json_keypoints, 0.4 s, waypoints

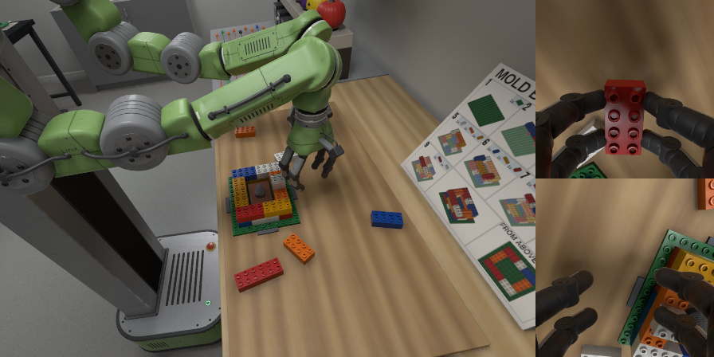R 536 -126 902, -2 0 -100, -90 -43 1, 50, tips 18 -33 147, 18 33 147, -18 33 146, -18 -33 147. L 581 73 882, 1 0 -100, 88 -47 1, 25, tips 18 20 145, 18 -21 145, -18 -21 145, -18 20 145. Base. Camera 439 -561 1356, 1 70 -72, 99 -10 -9
{"right": {"points": [538.3, -126.0, 1022.0, 567.9, -110.9, 901.5, 504.8, -141.2, 902.5], "thumb": [18.0, -32.9, 146.6], "index": [18.4, 33.1, 147.0], "middle": [-18.4, 32.8, 146.5], "ring": [-18.4, -32.6, 146.5]}, "left": {"points": [579.5, 73.0, 1001.8, 600.9, 62.5, 882.1, 561.5, 83.4, 881.5], "thumb": [18.0, 19.8, 145.2], "index": [18.4, -20.8, 145.5], "middle": [-18.4, -20.9, 145.2], "ring": [-18.4, 19.7, 145.4]}, "base": [0.0, 0.0, 0.000]}

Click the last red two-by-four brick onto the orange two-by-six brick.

{"right": {"points": [645.7, -192.1, 1009.7, 663.2, -162.4, 889.5, 626.7, -222.3, 889.9], "index": [18.4, 33.0, 147.0], "middle": [-18.4, 31.3, 146.6], "ring": [-18.4, -32.5, 146.6]}, "left": {"points": [502.1, -12.5, 1024.3, 516.9, -14.7, 904.3, 487.2, -11.3, 904.3], "thumb": [18.1, -11.5, 129.0], "index": [18.4, 23.1, 118.2], "middle": [-18.4, 22.8, 119.0], "ring": [-18.4, -23.9, 118.2]}, "base": [0.0, 0.4, 0.000]}
